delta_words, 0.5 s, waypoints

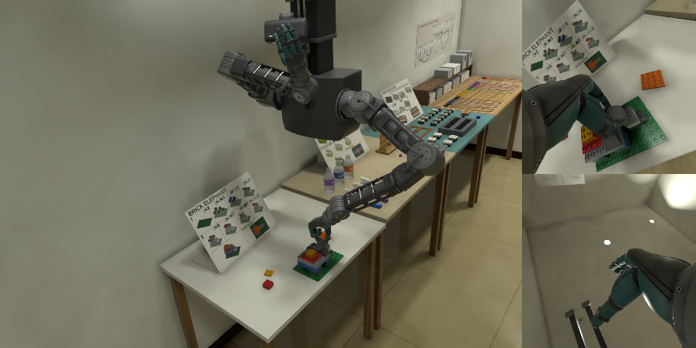R 36 162 1270, -38 -91 20, 10 -25 -96, 96, tips 15 -12 123, 21 106 124, 4 106 125, -13 107 122. L 143 998 1352, 1 100 -1, 75 -1 -66, 16, tips 16 -24 124, 16 -65 125, 7 -45 63, -10 -42 56. Base. Camera 1862, -5 44 90, 99 11 0

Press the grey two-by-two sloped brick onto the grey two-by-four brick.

R right 0t500500500 L right 1 down 10 tipleft 1 close 15t503475493i503524491m500500499r500499500 B499500500
